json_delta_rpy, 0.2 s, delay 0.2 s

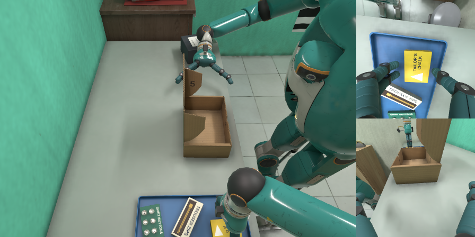R 400 -146 857, 6 93 -36, 100 -6 1, 126, tips 0 -102 126, 12 102 129, -12 103 128. L 386 376 831, 2 -1 -100, -6 100 -1, 67, tips 0 43 146, 12 -42 147, -12 -41 147. Base. Camera 514 585 1500, -1 -65 -76, -100 2 0

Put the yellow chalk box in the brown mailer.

{"left": {"position": {"x": 0.1, "y": 0.1, "z": -4.2}, "grip": 0.54}}
